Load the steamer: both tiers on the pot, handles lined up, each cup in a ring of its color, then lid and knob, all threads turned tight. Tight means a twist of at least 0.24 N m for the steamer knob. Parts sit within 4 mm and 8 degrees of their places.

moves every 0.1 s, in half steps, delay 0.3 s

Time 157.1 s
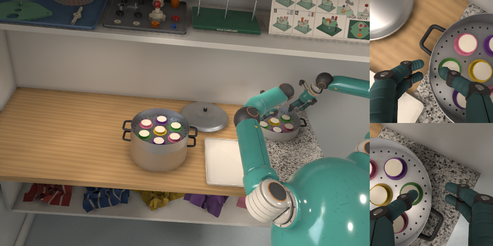C538 R659757628479591537586500550039t500471646i512528647m488528647e729693562 L608757598478590537586500550024t500521645i512480646m488479646e574700518

Rt500503499i500498499m500498499 L500504500i500499500
R500500500t500505498i500496499m500496499 L500500500
Rt500501500i500499500m500499500
Rt500501501i500498501m500498501 Lt500495499i500504500m500505499
Rt500502501i500497501m500497501 Lt500494499i500505500m500506499
Rt500504500i500496500m500496500 Lt500494500m500506500
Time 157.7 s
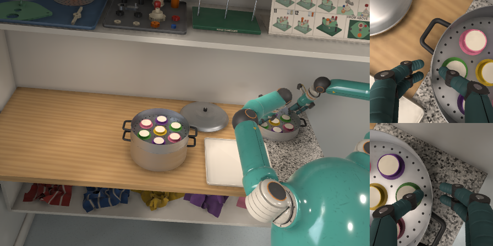C538 R658762628478591536586500551023t500480644i512521646m488521646e728694563 L607762598478591536586500551024t500521646i512480646m488480647e573703519

Rt500505500i500495500m500495500 Lt500495500i500505500m500505500
Rt500504500i500495500m500495500 Lt500496500i500505500m500505500
Rt500504500i500495500m500495500 Lt500495500i500505500m500505500
Rt500504500i500495500m500495500 Lt500495500i500505500m500505500
Rt500504500i500495500m500495500 Lt500495500i500505500m500505500
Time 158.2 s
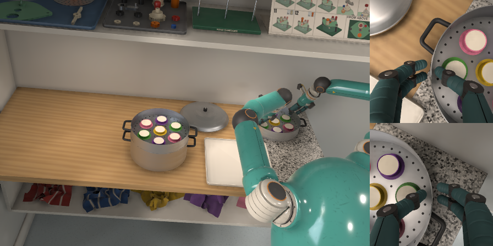C538 R658762628478591536586500551015t500484645i512516647m488516647e728694563 L607762598478591536586500551010t500513645i512486647m488487647e573703519

Rt500504500i500495500m500495500 Lt500495500i500505500m500505500
Rt500504500i500495500m500495500 Lt500501500i500505500m500502500
Rt500504500i500495500m500495500 Lt500496498i500503499m500504498
Rt500501500i500499500m500499500 Lt500490495i500505497m500508496
Rt500504498i500496498m500497498 Lt500486493i500507495m500510495
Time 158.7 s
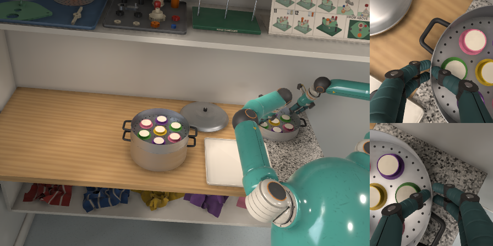C538 R658762628478591536586500551002t500490645i512509647m488509647e729694563 L608762598478591536586500551000t500508646i512492647m488492647e573703519

Rt500509495i500492496m500493496 Li500507496
Rt500512494i500490495m500491496 Li500508497m500510496
R500498500 L500498500i500508497
R500496500 L500496500
R500490500 L500492500
R498484499 L498484499
R486476496 L486476496
R472468491 L471466493
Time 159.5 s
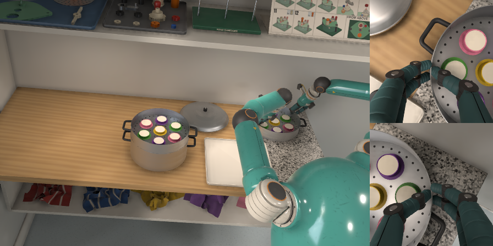C538 R659762628479591536586500551000t500493645i512506646m488506646e728694563 L608762598478591536586500551000t500507645i512494646m488493647e574703519

R457454486 L456454487
R447444482 L445444485
R440436482500502500500e462474513 L439438483
R440436482 L439436483500502500500
R440434482 L439434483
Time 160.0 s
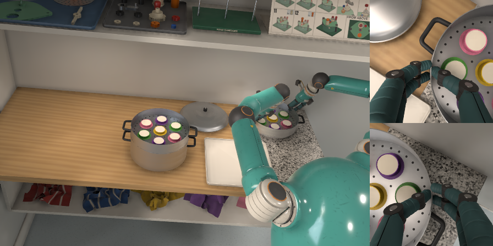C538 R653755626478591536586500551000t500493645i512506646m488506646e726692564 L602755596478591537586500551000t500507645i512494646m488493647e568698517

R438434481 L436434484
R438436481 L436436484
R438438481500502500500 L439436483
R442440483 L442440483m500511495
R446444483 L447446486
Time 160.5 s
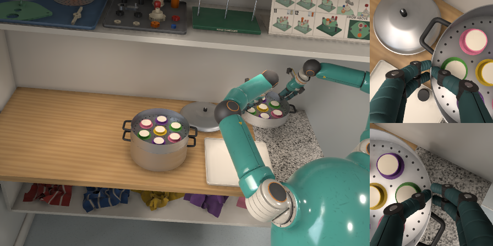C538 R637738622479591536586500550000t500493645i512506646m488506646e715686568 L585738592479590537587500550000t500507645i512494646m488493647e554689510

R458456487 L459456489500502500500e479476477
R471468490 L471468493
R486484493 L486482496
R497494498
R500498500
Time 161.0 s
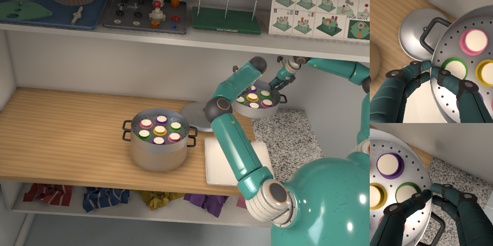C538 R622723617479591536587500549000t500493645i512506646m488506646e703680570 L571723588479591537587500549000t500507645i512494646m488493647e545682503

hold
hold
hold
hold
R499498497
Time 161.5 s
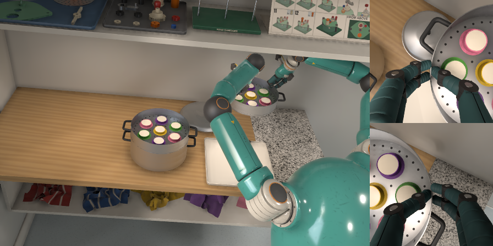C538 R620721617479591536587500549000t500493645i512507646m488506646e701679570 L569721588479591537587500549000t500507645i512494646m488493647e544681502

hold
R499498497
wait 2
B500501500
B499505500
B498511500
B497516500
Lt500488495i500507497m500512494 B497521500
B496526500
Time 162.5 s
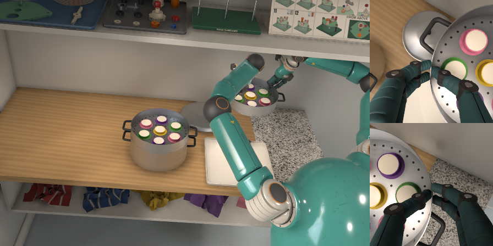C538 R620721616479591536587500549000t500493645i512507646m488506646e700679569 L568722587479591537587500549000t500507645i512494646m488493647e544681502

B495529500
B494533500
B494535501
B494536501
B494536500
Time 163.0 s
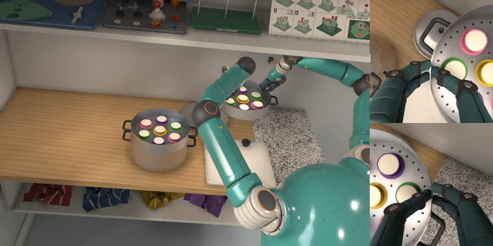C538 R609721607479591536587500550000t500493645i512507646m488506646e691679561 L558721578479591537587500549000t500507645i512493646m488492647e535681494

B495536500
B495535500
B495533500
B495530500
B495526500
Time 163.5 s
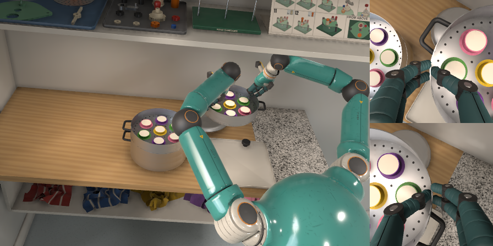C538 R594721595479591536587500550000t500493645i512507646m488506646e676679549 L542721565479591537587500549000t500506645i512493646m488492647e520681481

B496522500
B497517500
B498512500
hold
hold
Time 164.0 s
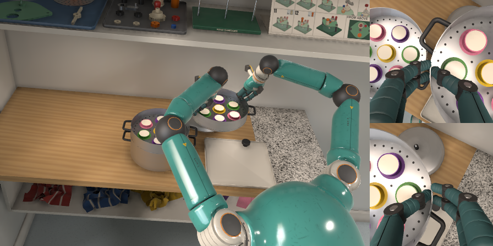C538 R583721585479591536587500550000t500493645i512507646m488506646e664679539 L531721556479591537587500549000t500506645i512493646m488492647e508681471

hold
hold
hold
hold
hold
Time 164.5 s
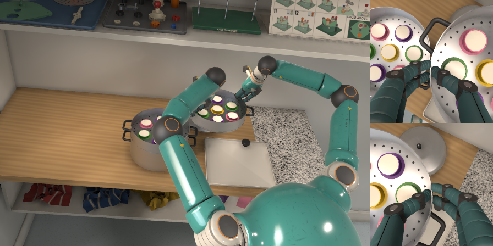C538 R581721584479591536587500550000t500493645i512507646m488506646e662679537 L530721555479591537587500549000t500506645i512493646m488492647e505681469

hold
R478498493 L478498493
R453498483 L454498486
R427500476 L427500480
R414500474500502500500 L415500477500502500500
R406500471 L406500476
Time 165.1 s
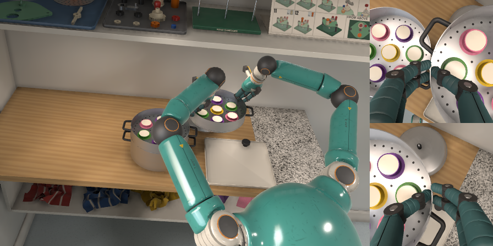C538 R580721583479591536587500550000t500493645i512507646m488506646e660679537 L528721554479591537587500549000t500506645i512493646m488492647e504681468

R405498470 L404498475
R409498471e413490490 L408500475
R417500473502502501500 L415500477
R433502477 L434502480500502500500
R453504483 L454502486m500514493
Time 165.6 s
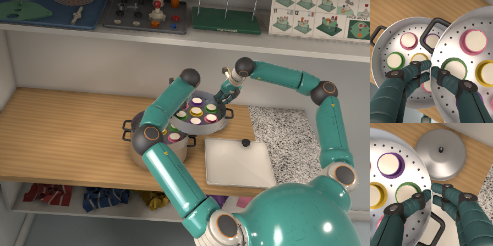C538 R557721577480591536587500549000t500493645i512507646m488506646e640678538 L505722548479591537588500548000t500506645i512493646m488492647e491684458

R477502492 L477500494
hold
hold
hold
R476500489500498500500 L480500487500498500500
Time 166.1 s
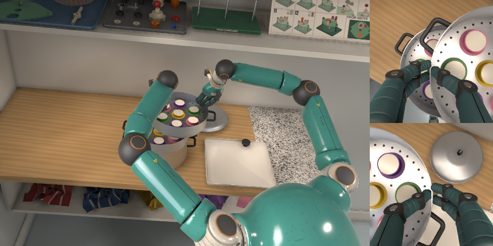C538 R541722572480591537588500548000t500493645i512507646m488506646e625677535 L489722544480591537588500547000t500506645i512493646m488492647e483686451

R450500478498496499500 L456500473498496499500
R432500469498494499500 L439502462498494499500
R432500469500494500500 L439500462501494498500
R449504476500496500500 L452502471500496500500
R468506483 L471504483
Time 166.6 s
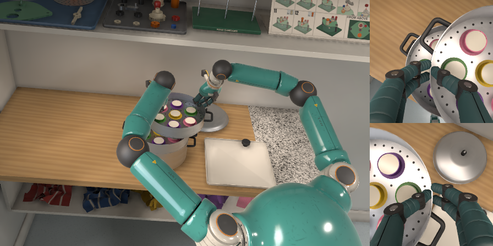C538 R537722570479591536587500549000t500493645i512507646m488506646e620678534 L485723541479591537588501548000t500506645i512493646m488492647e481686449

R484512492 L487510491
R495516497 L497514498
R499518497 L500518500e498502496
R501516498 L502518501e499498497
R499510497 L503510499e498502499
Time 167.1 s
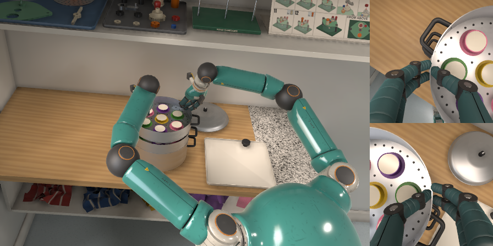C538 R525724565479591535586500551000t500493645i512507646m488506646e609680530 L474725534478591536586501551000t500506645i512493646m488492647e476688441

Le498504499
hold
hold
Rt500508497i500492497m500494498 Lt500492496i500505498m500511495
Rt500503499i500497499m500498499 Lt500497499i500502500m500504499
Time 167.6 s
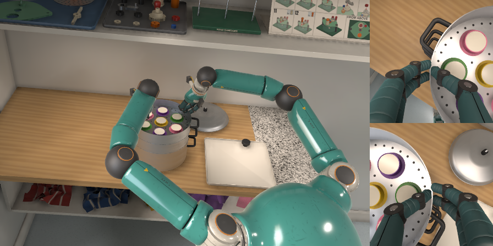C538 R525727565479591535586500551000t500493645i512507646m488506646e610681531 L474728534478591536586501551000t500506645i512493646m488492647e476689441

R498500499t500499500i500501500m500501500 L500500500t500501500i500499500m500499500
Rt500498500i500502500m500502500 Lt500502500i500498500m500498500
R500500500t500497500i500503500m500503500 L499500502t500503500i500497500m500497500
R500496500t500496500i500504500m500504500 L500496500t500504500i500496500m500496500
R502486501t500488500i500512500m500512500 L500486500t500512500i500488500m500489500
R500478500t500480500i500519500m500520500 L500476500t500512500
R500474500t500478500i500521500m500521500 L500472500
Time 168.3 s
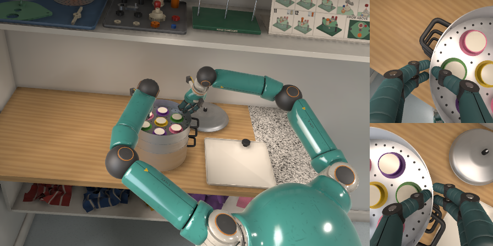C538 R524727564479591535586500552002t500490645i512510647m488509647e609681531 L474728535478591536586500551002t500509646i512490647m488489647e476689441

R504476501t500484500m500516500 L499472497m500497500
R521482504499496497500 L501482491
R540490508497490493500 L502490482
R568498509493482488500 L502494472
R589506511493476486500 L503494463
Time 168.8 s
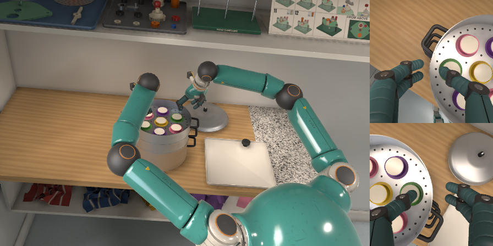C538 R525722564479591535585500552050t500466645i512533647m488532647e609679530 L474721534478591536586500551025t500522646i512479647m488479647e477686442

R592524513494474484500e576500527 L505494453
R589544511492474483500 L506492444
R589558511489470483500 L503492437501500498500
R593570512488468482500 L503492435
R597574514488466482500 L506494434
